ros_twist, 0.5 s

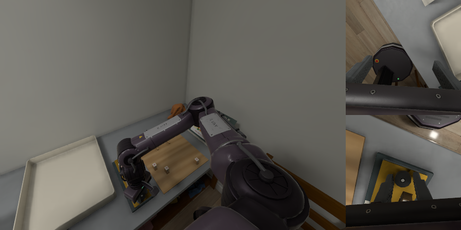R 391 -175 42, 0 -1 -100, -25 97 -1, 35. L 443 267 292, 0 0 -100, 67 -75 0, 110. Base. Camera 114 -66 668, 54 -61 -58, -75 -66 0

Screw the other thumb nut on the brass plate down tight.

right_twist: {linear: {x: 0.000, y: 0.000, z: 0.000}, angular: {x: 0.00, y: 0.01, z: 1.96}}
right_gripper: {position: 0.035}
left_twist: {linear: {x: 0.000, y: 0.000, z: 0.000}, angular: {x: 0.00, y: 0.00, z: 0.00}}
left_gripper: {position: 0.110}
cmd_vel: {linear: {x: 0.000, y: 0.000}, angular: {z: 0.000}}
